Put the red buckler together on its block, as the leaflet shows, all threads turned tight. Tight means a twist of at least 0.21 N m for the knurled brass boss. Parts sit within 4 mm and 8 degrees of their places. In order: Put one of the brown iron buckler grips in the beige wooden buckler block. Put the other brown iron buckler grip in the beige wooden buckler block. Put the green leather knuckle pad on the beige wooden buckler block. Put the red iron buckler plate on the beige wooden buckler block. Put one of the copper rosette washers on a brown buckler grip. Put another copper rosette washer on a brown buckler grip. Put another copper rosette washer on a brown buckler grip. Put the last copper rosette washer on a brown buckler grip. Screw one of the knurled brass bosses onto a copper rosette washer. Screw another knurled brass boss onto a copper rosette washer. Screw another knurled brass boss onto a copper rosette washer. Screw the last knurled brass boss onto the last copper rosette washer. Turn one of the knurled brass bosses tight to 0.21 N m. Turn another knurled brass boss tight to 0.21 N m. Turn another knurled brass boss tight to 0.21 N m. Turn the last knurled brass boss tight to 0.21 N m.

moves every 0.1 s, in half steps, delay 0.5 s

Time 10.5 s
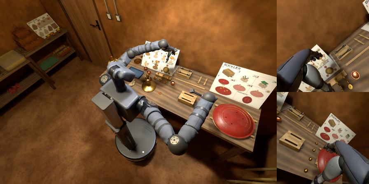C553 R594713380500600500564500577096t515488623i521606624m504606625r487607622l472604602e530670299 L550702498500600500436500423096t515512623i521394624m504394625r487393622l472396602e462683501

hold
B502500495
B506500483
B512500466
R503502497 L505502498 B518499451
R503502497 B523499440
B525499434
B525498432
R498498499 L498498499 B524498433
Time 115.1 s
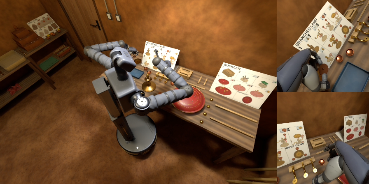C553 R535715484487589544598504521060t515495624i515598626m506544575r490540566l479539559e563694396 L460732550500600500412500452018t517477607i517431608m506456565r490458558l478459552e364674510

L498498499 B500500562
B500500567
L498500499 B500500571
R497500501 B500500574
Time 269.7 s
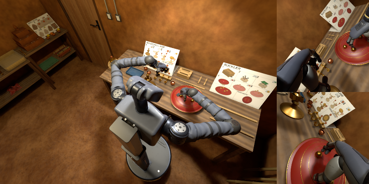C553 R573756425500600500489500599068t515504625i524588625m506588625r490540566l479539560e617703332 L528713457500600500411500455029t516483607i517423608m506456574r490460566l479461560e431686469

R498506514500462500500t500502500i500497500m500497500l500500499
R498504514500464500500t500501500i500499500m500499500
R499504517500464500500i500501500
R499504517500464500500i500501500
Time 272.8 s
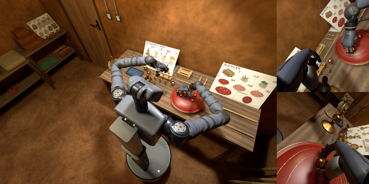C553 R572766436500600500417500555039t515520624i524574626m506573625r490540566l478539560e611709349 L528713457500600500411500455029t516483607i517423608m506456574r490460566l479461560e431686469

hold
R497498501
hold
R500500500
hold
R500500500
R496500500
Rt500505500i500494500m500495500
hold
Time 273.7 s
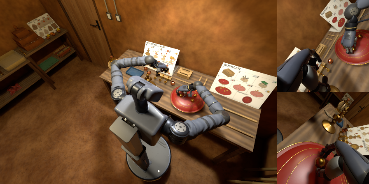C553 R572766436500600500417500555039t515520624i524574626m506573625r490540566l478539560e611709349 L528713457500600500411500455029t516483607i517423608m506456574r490460566l479461560e431686469

Rt500505500i500494500m500495500
Rt500504500i500494500m500495500
Rt500499500i500494500m500495500
Rt500499500i500494500m500494500
Ri500499500m500497500
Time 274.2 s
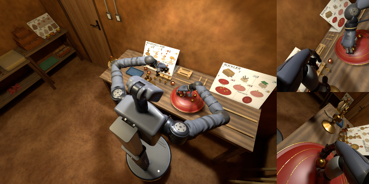C553 R571767436500600500417500555037t515520624i524573626m506573626r490540566l478539560e611709349 L528713457500600500411500455029t516483607i517423608m506456574r490460566l479461560e431686469

Rt501512498i499494498m500495498r500500499l501500499
Rt502523494i498490497m499492496r500500497l501500497
Rt502525493i498489496m499490495
Rt502523493i498489496r500500497l501500497
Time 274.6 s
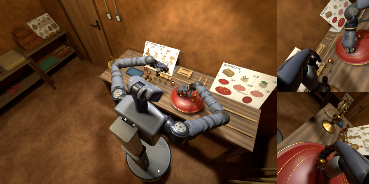C553 R571767436500600501417500555026t515524625i524565626m506566626r490540566l478539560e611709349 L528713457500600500411500455029t516483607i517423608m506456574r490460566l479461560e431686469

Rt502523493i498487496m500488495r500500497l501500497
Ri498488496m500489495r500500497
Rr500500497l500500498
Rm500489496r500500497l500500498
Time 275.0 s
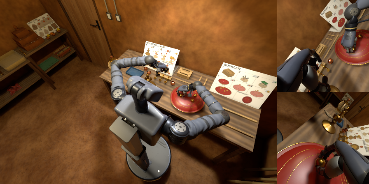C553 R571767436500600500417500555023t515525624i524563626m506564625r490540565l479539559e611709349 L528713457500600500411500455029t516483607i517423608m506456574r490460566l479461560e431686469

R500498500500514500500
R500498500500536500500r500501498l500501498
R500498500500552500500
R500500500500556500500
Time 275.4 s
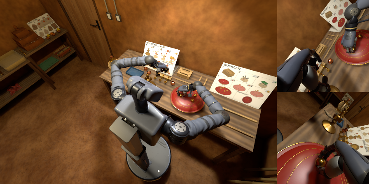C553 R571767436500600500417500555021t515526624i524562625m506563625r490540561l480539555e611709349 L528713457500600500411500455029t516483607i517423608m506456574r490460566l479461560e431686469

R500500500500558500500t504523493r499501499l500501499
R500498500500558500500t504524493i498488496m499488495
R500498500500558500500t504523493m499489495l500501499
R500500500500558500500r500501499l500501499e501500498
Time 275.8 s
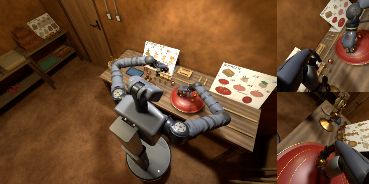C553 R571767436500600500424500565022t514526624i524562625m506564625r491540558l479539553e612708347 L528713457500600500411500455029t516483607i517423608m506456574r490460566l479461560e431686469

R501500498500558500500t505523493
R500500500500558500500
R500500500500558500500t505525492i497487496m500486494r500501499
R501498498500558500500t505526491
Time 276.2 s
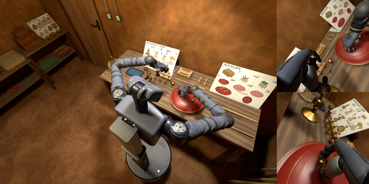C553 R571767436500600500457500590022t514526624i524562625m506564626r490541557l479541552e614706342 L528713457500600500411500455029t516483607i517423608m506456574r490460566l479461560e431686469

R501500498500558500500t505529490i497486495m499484493
R501500498498558499500t507530489i497485494m499482492
R501498498498558499500i497485494e480516539
R502500496500560500500
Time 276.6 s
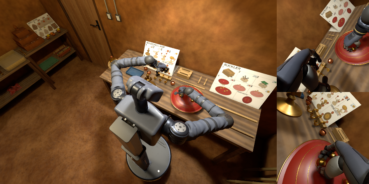C553 R571767436500600500499500600021t514526624i524562625m506564625r490542556l478542551e613708343 L528713457500600500411500455029t516483607i517423608m506456574r490460566l479461560e431686469

R502500496500560500500
R502500496498558499500
R499500497498558499500e470510546
R499500497498558499500
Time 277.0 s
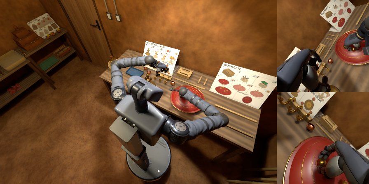C553 R571766436500600500540500592020t513528624i524561625m506565626r490543556l478542551e610714348 L528713457500600500411500455029t516483607i517423608m506456574r490460566l479461560e431686469

R500500496498558499500t509530488m497481491
R500500496497558501500
R500500496497546501500t514530489i497487495m498480491e474504532
hold
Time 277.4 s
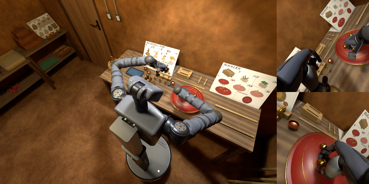C553 R571766436500600501575500566020t513527624i524561625m508565626r490543556l478542551e604718356 L528713457500600500411500455029t516483607i517423608m506456574r490460566l479461560e431686469

R498498495500508500500
Rt516530489
R498500495
R498500495497500501500t516530488i497486495
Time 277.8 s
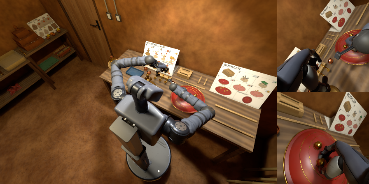C553 R571767437500600500595500530019t509528623i524560625m505566626r490543556l478542551e597721365 L528713458500600500411500455029t516483607i517423608m506456574r490460566l479461560e431686469

hold
hold
R500498500500500500500t514530488i496485494
Rt504526489i496485494m499479490
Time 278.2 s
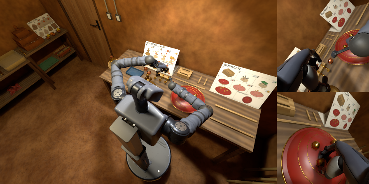C553 R571766437501600501598499520020t510528624i524560625m506566626r490543556l478542551e596721367 L528713457500600500411500455029t516483607i517423608m506456574r490460566l479461560e431686469

Rt496520492
R493498492t490509497i498490496m499487494
hold
hold
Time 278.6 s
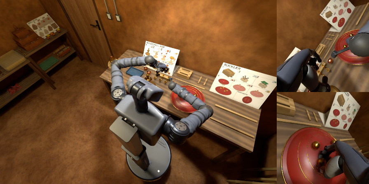C553 R571766437501600501598499520018t520530624i525560625m506566626r490543556l478542551e596721367 L528713458500600500411500455029t516483607i517423608m506456574r490460566l479461560e431686469

Rt491503499i499494497m500489495r500500501l500500501
Rt490490503i500504500m501498498r500499504l501498502
Rt490475506i501515502m501508500r500498508l501498505
Rt490470506i501519502m501512500r500498505l501498507
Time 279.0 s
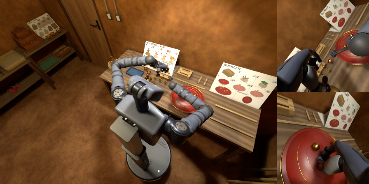C553 R572767437501600501598499519000t529548617i523555624m506561625r490543556l478542551e596721367 L528713458500600500411500455029t516483607i517423608m506456574r490460566l479461560e431686469

Rt488466507i500515502m501512501l500499506
Rt486472503m501506500r500500502
Rt492491501i500501500r500500502l500500502
Rt498503500r500500502
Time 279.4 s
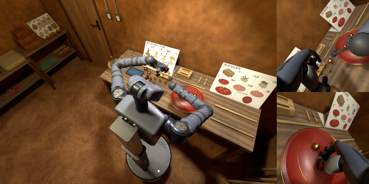C553 R572767437501600501598499519000t528549617i523556624m505562625r490542557l478541551e596721367 L528713458500600500411500455029t516483607i517423608m506456574r490460566l479461560e431686469

R499500502499492502500t501507500r500500502
R498500499499478502500t502506500r500500502
R499500497500464500500
R499500497500452500500
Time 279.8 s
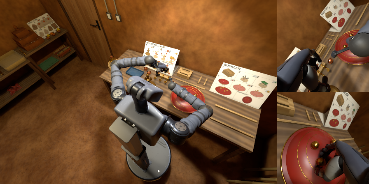C553 R571766436501600501598499520040t518519624i524574626m506574625r490540562l479539558e596721367 L528713457500600500411500455029t516483607i517423608m506456574r490460566l479461560e431686469

R501500498500442500500
R500500500500438500500e538476456
R500500500499436502500
R500498500499434502500
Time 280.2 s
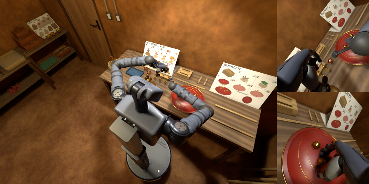C553 R571766436500600500596500527041t514518624i524574626m507574625r490540565l479539560e597720366 L528713457500600500411500455029t516483607i517423608m506456574r490460566l479461560e431686469

R501500498500434500500
R501500498502434501500e527474455
R500498500501434503500
R500498500501436503500
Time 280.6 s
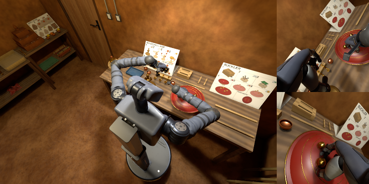C553 R571767436501600500578500563039t515520624i524574626m507574625r490540566l479539560e604717358 L528713457500600500411500455029t516483607i517423608m506456574r490460566l479461560e431686469

R500498500502436501500
R501500498500434500500
R502500501499434502500
R502500501499434502500
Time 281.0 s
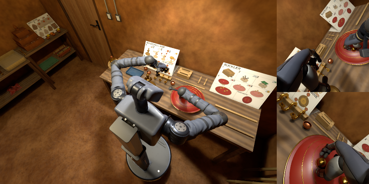C553 R571767436501600500538500592039t515520624i524574626m507574625r490540566l479539560e610712348 L528713457500600500411500455029t516483607i517423608m506456574r490460566l479461560e431686469

R502500501500434500500
R499498502500436500500
R499498502502438501500
R498500499501444503500
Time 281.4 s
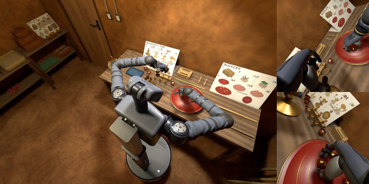C553 R571766436501600500490500600039t515520624i524574626m507574625r490540566l479539560e614706343 L528713457500600500411500455029t516483607i517423608m506456574r490460566l479461560e431686469

R498500499499454502500
R500500500500464500500e491506520
R500500500501476498500
hold
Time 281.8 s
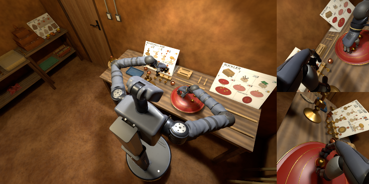C553 R571766436501600500445501583039t515520624i524574626m507574625r490540566l479539560e614704344 L528713457500600500411500455029t516483607i517423608m506456574r490460566l479461560e431686469

R501500498500498500500
hold
hold
R501500498498500499500
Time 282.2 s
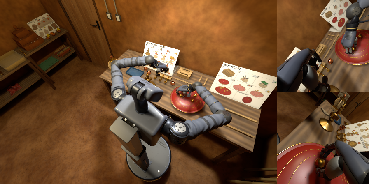C553 R571766436500600500420500559039t515520624i524574626m507574625r490540566l479539560e612706348 L528713457500600500411500455029t516483607i517423608m506456574r490460566l479461560e431686469

R503502499t500503500i500494499m500497500
R503502499t500504500m500496500
Rt500504500i500494500m500496501
Rt500504500i500496500m500496500
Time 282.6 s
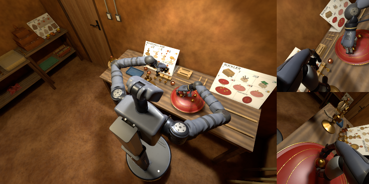C553 R571766436500600501417500555039t515520624i524574626m507574625r490540566l479539560e611706349 L528713457500600500411500455029t516483607i517423608m506456574r490460566l479461560e431686469

Rt500504500i500496500m500495500
Rt500504500i500495500m500495500
Rt500504500m500495500
Rt500501500i499500500m499500500
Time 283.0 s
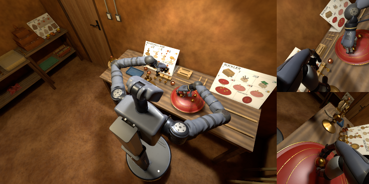C553 R572767436500600500417500555034t515522624i524570625m507572625r490540566l479539560e611706349 L528713457500600500411500455029t516483607i517423608m506456574r490460566l479461560e431686469

Rt501512497i499495498m499495498r500500499l500500499
Rt502523492i498489496m499490495r500500497l501500497
Rt503531488i498485495m500486494
Rt503529489r500500497
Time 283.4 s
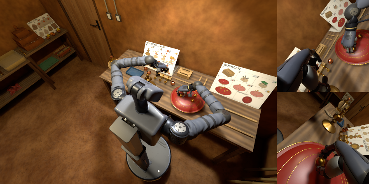C553 R572767436500600500417500555025t515526625i524565626m507566625r490540566l479539560e611706349 L528713457500600500411500455029t516483607i517423608m506456574r490460566l479461560e431686469

Rt503529489i497484495m500486495r500500497l501500497
hold
Rr500500497
R500498500500504500500r500500497l500500498
R500498500500522500500
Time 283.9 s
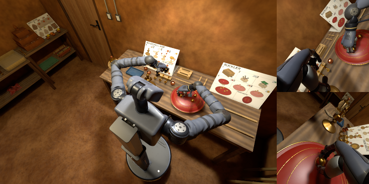C553 R572767436500600500417500555021t515529624i524564625m506565624r490540563l479539557e611706349 L528713457500600500411500455029t516483607i517423608m506456574r490460566l479461560e431686469

R500500500500544500500
R500500500500556500500r499501498l500501499e514476475
R502500501500556500500
R502500501500542500500t510529489i498486495m498485493l500501499
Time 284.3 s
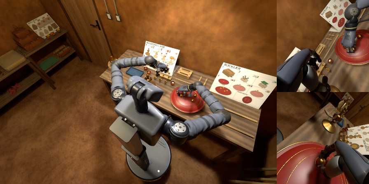C553 R572767436500600500417500556021t515528624i524564625m506564625r491540560l480539554e611706349 L528713457500600500411500455029t516483607i517423608m506456574r490460566l479461560e431686469

R504500502500528500500t513529489i498487495m498484493r500501499l500501499
R504498502500522500500t516529489
R504498502500522500500
R500500500500500500500t517530489r500502499l500501499
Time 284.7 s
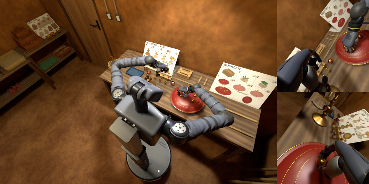C553 R571767435500600500439500579020t509529624i524563625m507566625r490541558l479540552e613704345 L528712457500600500411500455029t516483607i517423608m506456574r490460566l479461560e431686469

Rt518530489m499483493
hold
Rt519530488
hold
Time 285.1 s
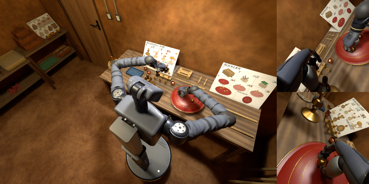C553 R571767435499600500456500590019t506529623i525561625m506566625r490541557l478541551e614702343 L528713457500600500411500455029t516483607i517423608m506456574r490460566l479461560e431686469

hold
R500500500500510500500t520531487i496487495
R502498501498524499500
R504498502498534499500
R507500503499536497500t504524490m499482492
R512500499499536497500t491509497i498490496m499484494
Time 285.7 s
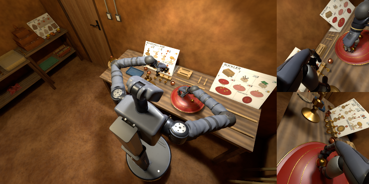C553 R571767436499600500453499588020t508529623i525561625m507566625r490543556l478542551e614702343 L528713457500600500411500455029t516483607i517423608m506456574r490460566l479461560e431686469

R511500494500536500500t491507498i499489496
R512500492501536498500
R512500492499536497500t492508497i499488496m500484493
R512502492498528499500t492509496 L503500497
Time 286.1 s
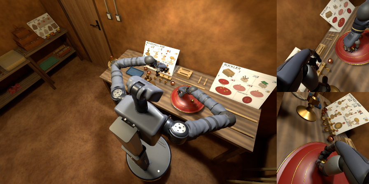C553 R570767436499600500465500594000t528549617i523557623m506564625r490543556l478542551e614702343 L528713457500600500411500455029t516483607i517423608m506456574r490460566l479461560e431686469

Rt495509496 L503500497
Rt494505498i498491497m498486494r500500501l500500501
Rt492490504i500502500m499497498r500498504l501498503
Rt489474507i501513501m499508499r500498508l501497505
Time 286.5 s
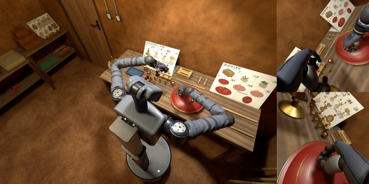C553 R570766437499600500490500599000t527551617i523557624m506562625r490543556l478542551e614704344 L528713458500600500411500455029t516483607i517423608m506456574r490460566l479461560e431686469

Rt489469507i501516501m500511500r500498508l501498507
R512504492499502497500t486464507m500511500
Rt485466504m500506500r500499503
Rt491485500m500501500l500500502
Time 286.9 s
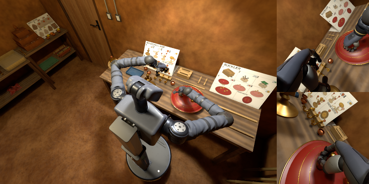C553 R570766437499600500501500600000t527551617i523557624m507563626r490543556l478542551e613706344 L528713458500600500411500455029t516483607i517423608m506456574r490460566l479461560e431686469

Rt499501500 L497500501
Rt503508500
R497498501
Rt502504500
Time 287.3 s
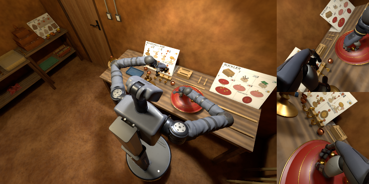C553 R571766436500600500502500600032t519525624i524572625m506573625r490541565l479539558e613706343 L528713457500600500411500455029t516483607i517423608m506456574r490460566l479461560e431686469

Rt501502500
hold
R501500498 L500500500
hold
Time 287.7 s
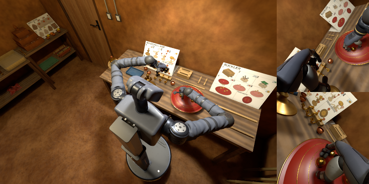C553 R572767436500600500502500600043t513515624i524573626m506574625r490540566l479539560e613706343 L528713457500600500411500455029t516483607i517423608m506456574r490460566l479461560e431686469

R500486500500498500500e504482502
R501464503500494500500e506470501
R504460506500486500500
R505474509500476500500
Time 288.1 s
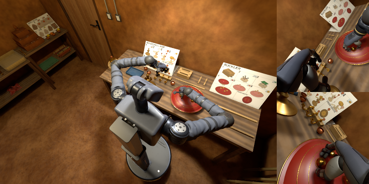C553 R572767436500600500502500600039t515519624i524573626m506574625r490540566l479539560e613706344 L528713457500600500411500455029t516483607i517423608m506456574r490460566l479461560e431686469

R507488510500468500500
R510496511499466502500
R509498513499464502500
R509500515500464500500
